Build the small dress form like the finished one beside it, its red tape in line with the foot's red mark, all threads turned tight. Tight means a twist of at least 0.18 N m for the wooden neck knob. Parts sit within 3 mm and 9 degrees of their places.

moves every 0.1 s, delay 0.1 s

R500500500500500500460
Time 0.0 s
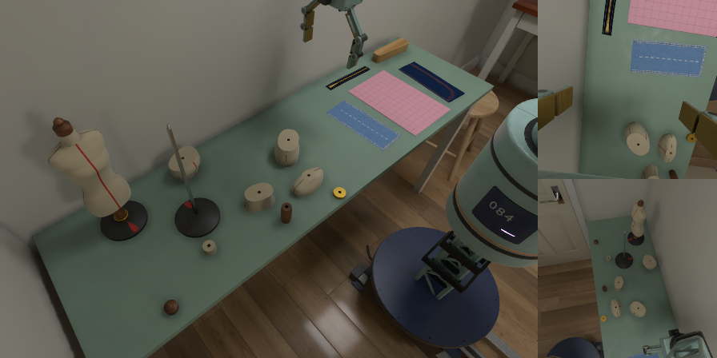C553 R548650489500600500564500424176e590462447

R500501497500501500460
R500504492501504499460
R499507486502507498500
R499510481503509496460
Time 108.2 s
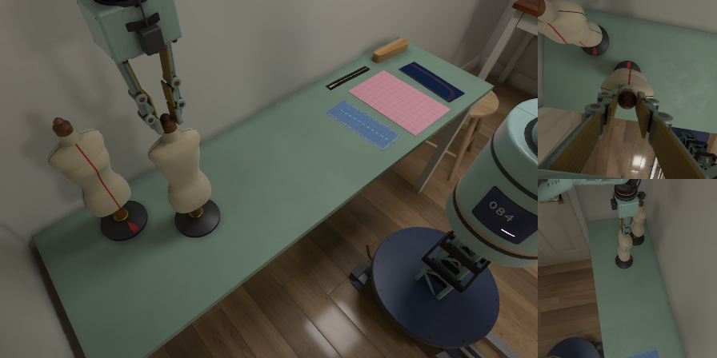C553 R450615378500600500584500554032e551470376

R500502500500543500500
R500501500500543500500
R500501500500543500500
R500501500500543500500
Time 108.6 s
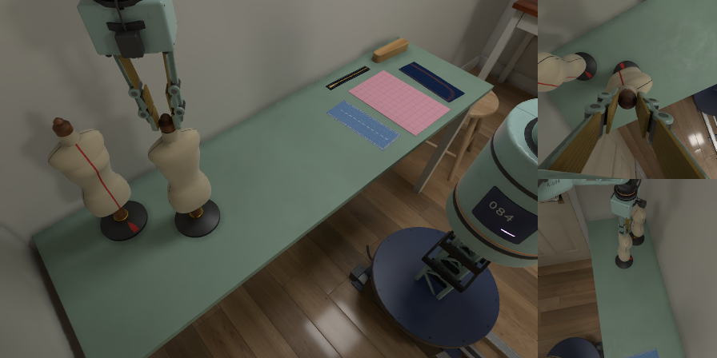C553 R451615378500600500600500494032e551470376

R500501500500542500500
R500501500500542500500
R500501500501542500500
R500501500501542500500
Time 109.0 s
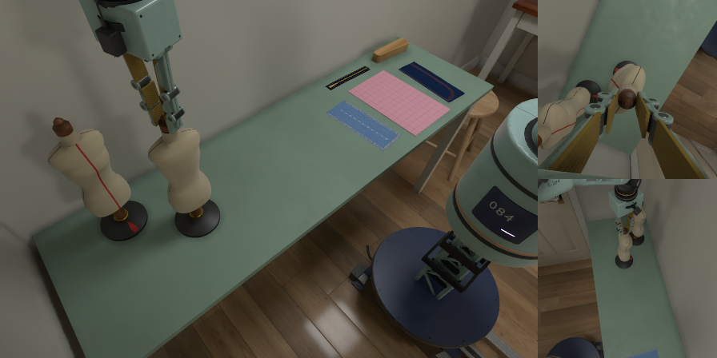C553 R451615378500600500578500437032e551470376

R500501500500542500500
R500501500500542501500
R500501500500543500500
R500501500500543500500
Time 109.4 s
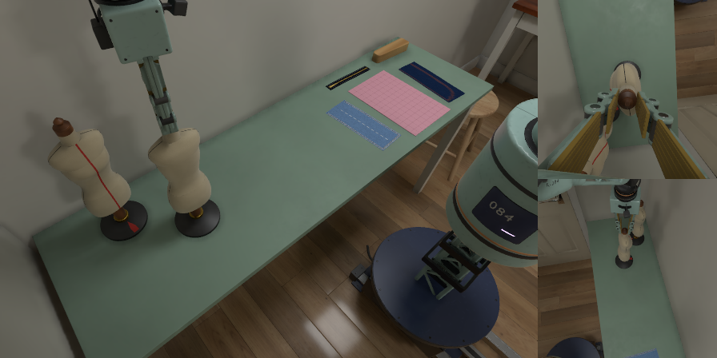C553 R451615378500600500526500404032e552469376

R500501500500542500500
R500501500500542500500
R500501500500542500500
R500501500500542500500
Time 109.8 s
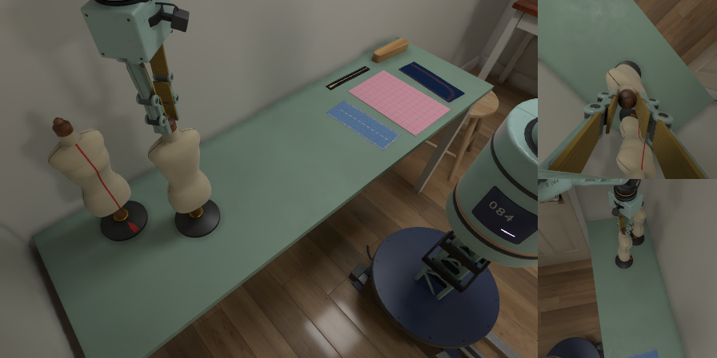C553 R451615378500600500465500406032e552469376

R500501500500542500500
R500501500500543500500
R500501500500543500500
R500501501500542500500
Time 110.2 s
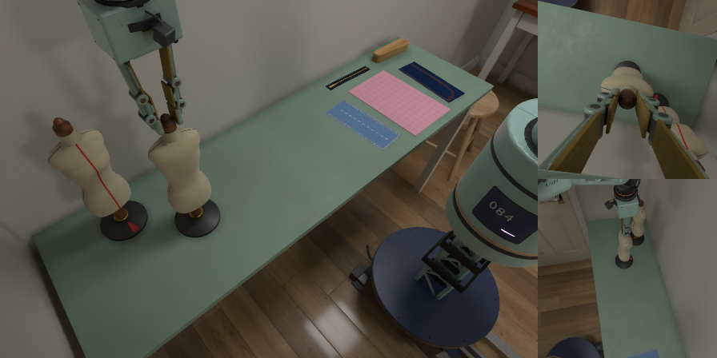C553 R451615378500600500417500444032e552469376

R500501501500542500500
R500501501500542500500
R500501500500542500500
R500501500500542500500
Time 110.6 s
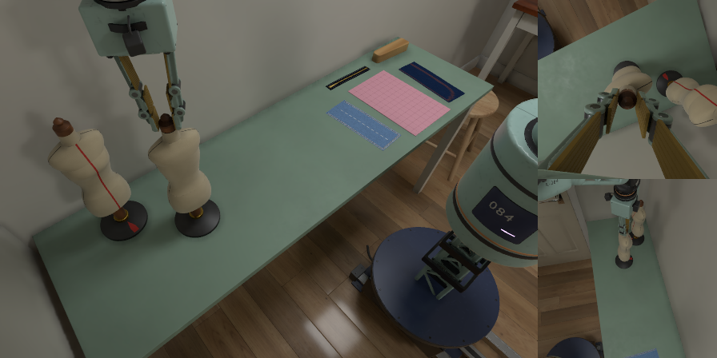C553 R451615378500600500400500502032e552469376

R500501501500543500500
R500501501500543500500
R500501501500542500500
R500501500500542500500
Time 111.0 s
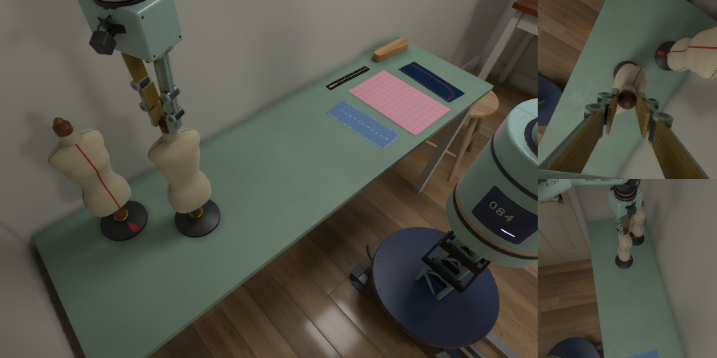C553 R451615378500600500420500560032e551470376

R500501500500542500500
R500501501500542500500
R500501501500541500500
R500501501500527500500
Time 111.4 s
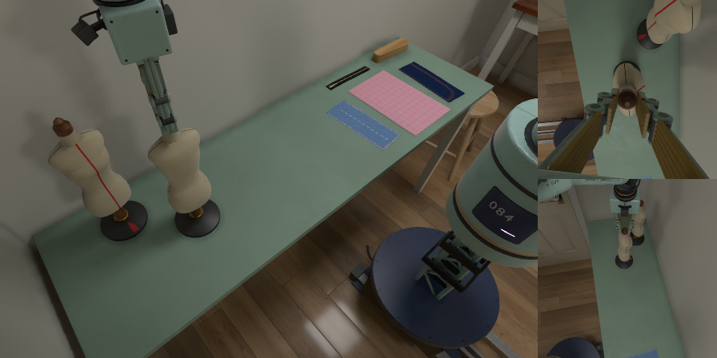C553 R450615378500600500470500595032e551470376

hold
R500501500500502500500
hold
hold
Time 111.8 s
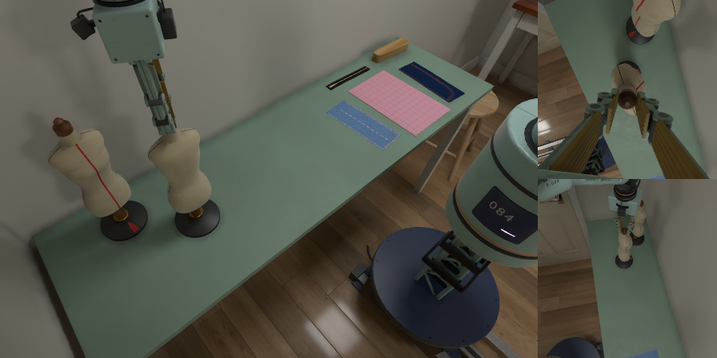C553 R450616378500600500480500598032e551470376

R500501501500499500513
hold
hold
hold
hold
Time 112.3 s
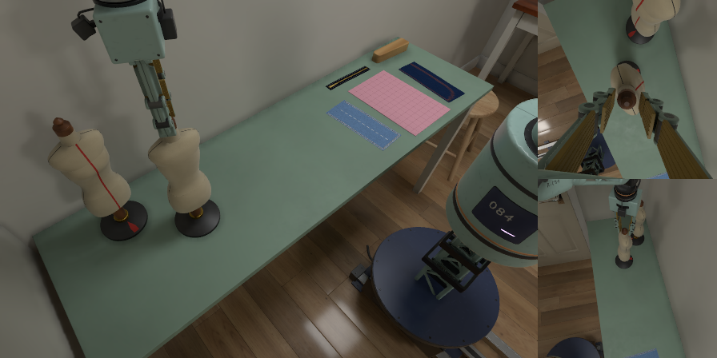C553 R450616378500600500479500598045e551470376

hold
R500499499500499500500
R500499499500493500500
R500500500500485500500
R500500500499473500500
R500500500499463500500
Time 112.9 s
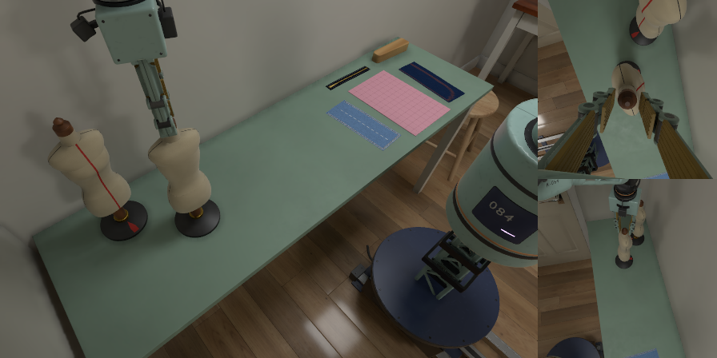C553 R450616378500600500464500593045e551470376

R500500500500458500500
R500500500500458500500
R500500500500458500500
R500500501500457500500
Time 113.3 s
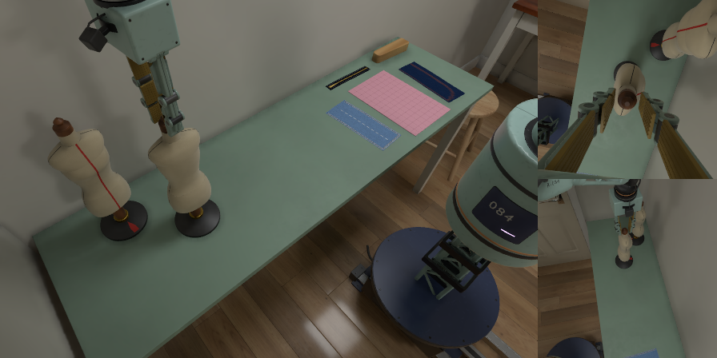C553 R450616378500600500418500557045e551470376

R500500500500457500500
R500500500500458500500
R500500500500458500500
R500500500500457500500
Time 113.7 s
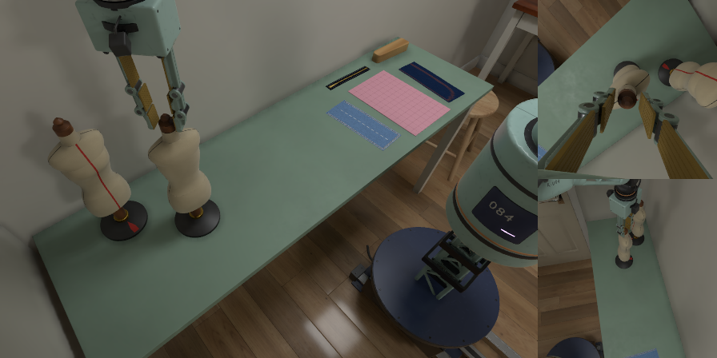C553 R450616378500600500400500498045e551470376

R500500500500457500500
R500500500500458500500
R500500500500458500500
R500500500500458500500
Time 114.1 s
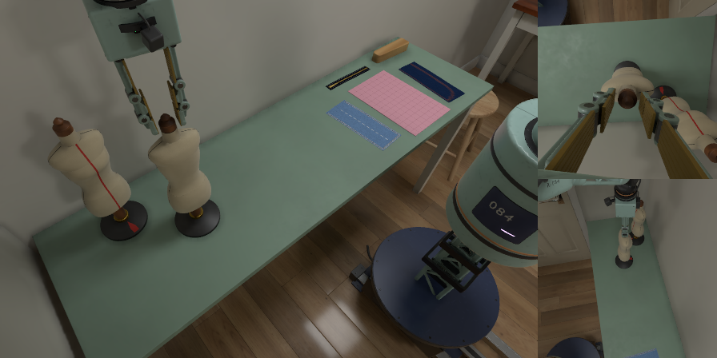C553 R450616378500600500420500440045e551470376

R500500500500458500500
R500500500500458500500
R500500500500458500500
R500500500500458500500
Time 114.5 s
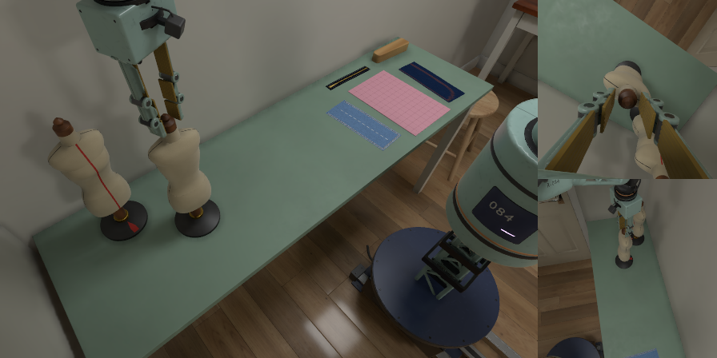C553 R450616378500600500471500404045e551470376

R500500500500458500500
R500500500500457500500
R500500500500458500500
R500500500500458500500
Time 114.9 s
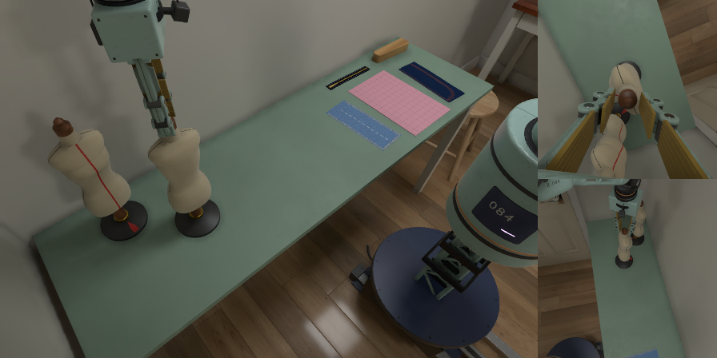C553 R450616378500600500532500405045e551470376

R500500500500457500500
R500500500500457500500
R500500500500458500500
R500500500500458500500
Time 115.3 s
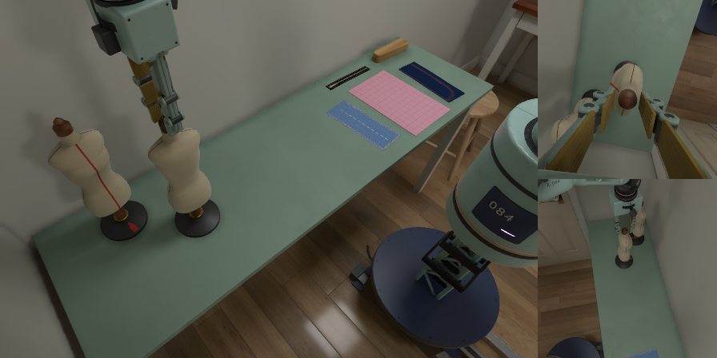C553 R450615378500600500581500442045e551470376

R500500500500458500500
R500500500500457500500
R500500500500458500500
R500500500500458500500
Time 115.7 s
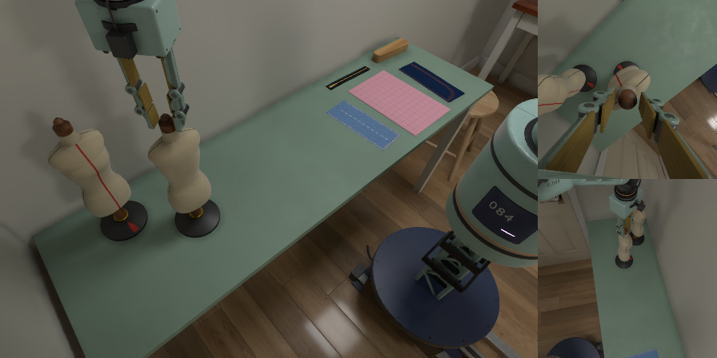C553 R450616378500600500600500501045e551470376

R500500500500458500500
R500500500500457500500
R500500500500457500500
R501500500500458500500
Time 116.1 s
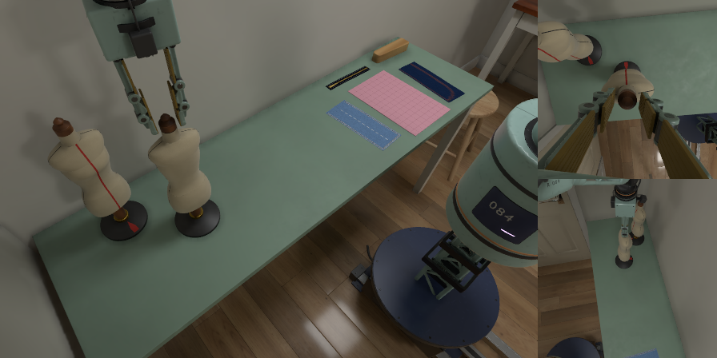C553 R450616378500600500581500559045e551470376

R500500500500458500500
R500500500500458500500
R500500500500467500500
R500500500500483500500
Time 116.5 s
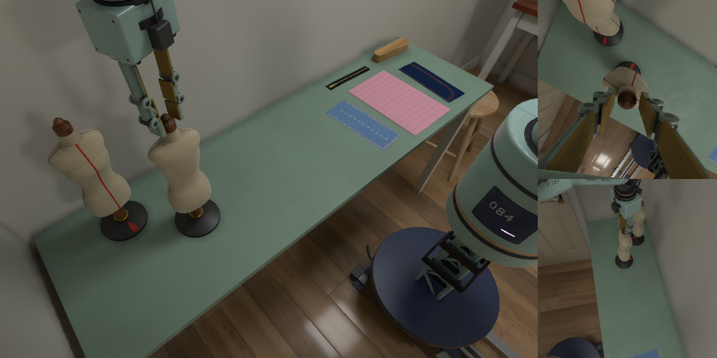C553 R451616378500600500533500595045e551470376

hold
hold
hold
R500500500500501500474
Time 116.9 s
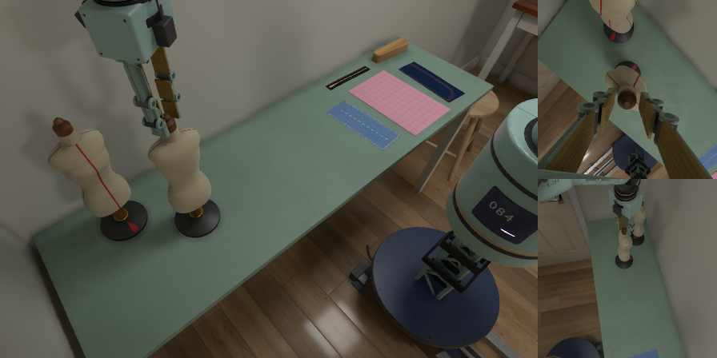C553 R450615378500600500525500597045e551470376

hold
hold
hold
hold
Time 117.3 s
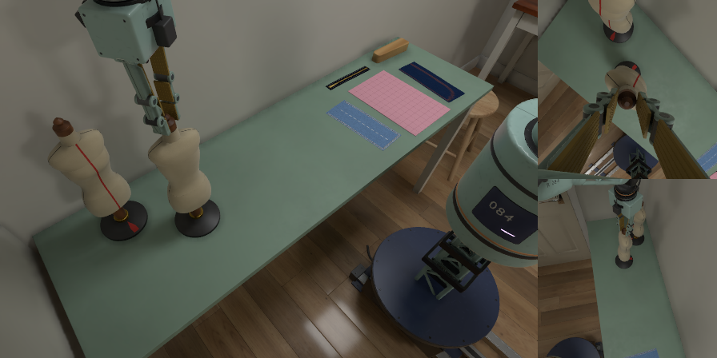C553 R450616378500600500525500597033e551470376

hold
R500501500500504500500
R500501500500511500500
R500501500500522500500
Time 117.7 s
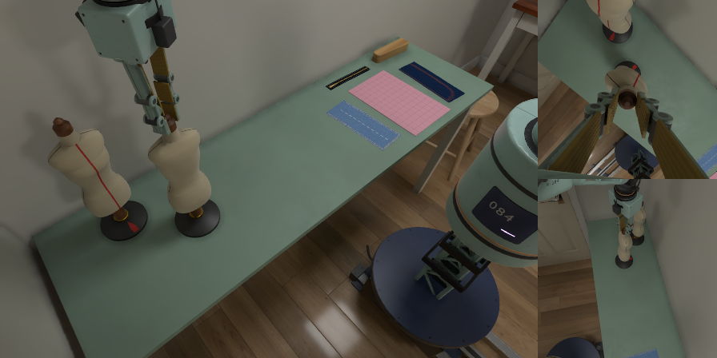C553 R450616378500600500532500595032e551470376

R500501500500533500500
R500501500500540500500
R500501500500542500500
R500501500500543500500
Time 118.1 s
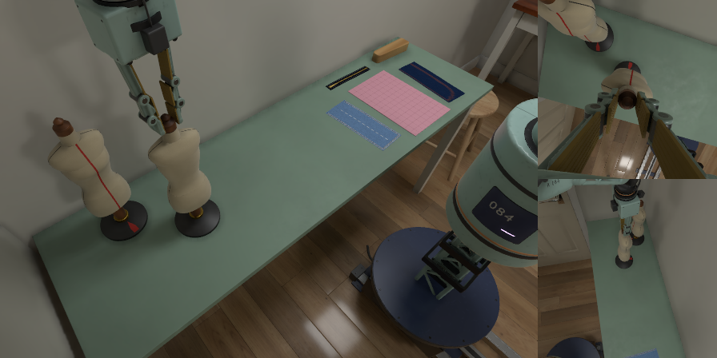C553 R450616378500600500576500565032e551470376

R500501500500543500500
R500501500500542500500
R500501500500542500500
R500501500500542500500
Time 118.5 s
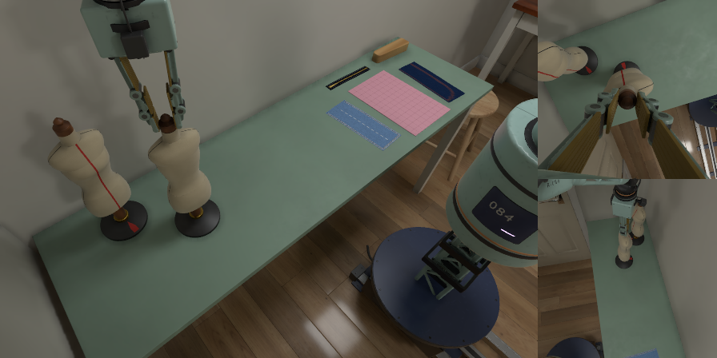C553 R451616378500600500600500508032e551470376

R500501500500542500500
R500501500500542500500
R500501500500542500500
R500501500500543500500
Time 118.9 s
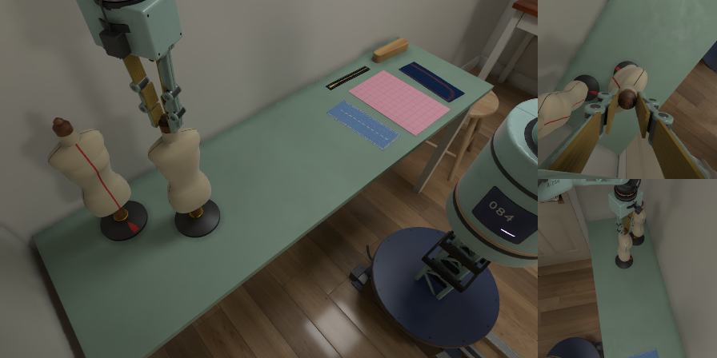C553 R451616378500600500586500448032e551470376

R500501500500543500500
R500501500500543500500
R500501500500542500500
R499501500500542500500
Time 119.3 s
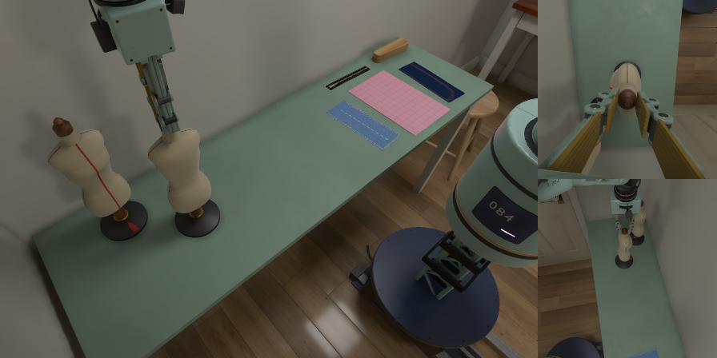C553 R451616378500600500539500408032e551470376

R499501500500542500500
R499501500500543500500
R500501500500543500500
R499501500500542500500
